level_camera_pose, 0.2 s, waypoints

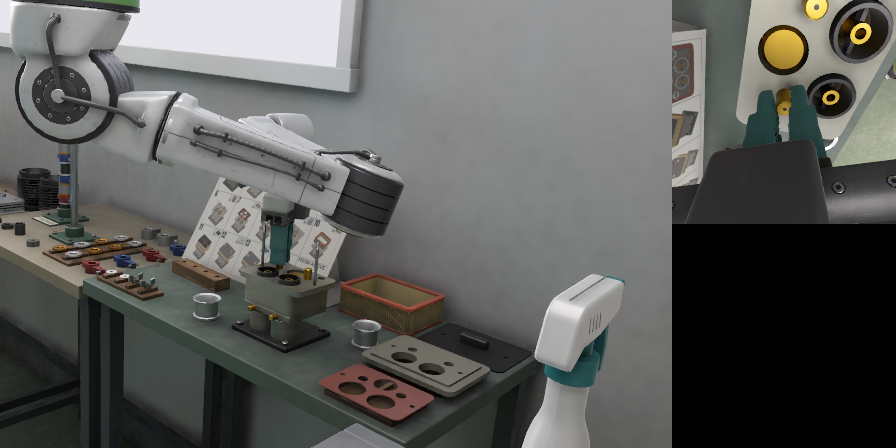R -72 371 1214, 0 100 0, -27 0 -96, 13. Base. Camera 1306, 2 24 97, 100 -8 0
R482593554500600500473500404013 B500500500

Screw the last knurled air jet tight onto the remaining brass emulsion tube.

R482593554500600500473500404028
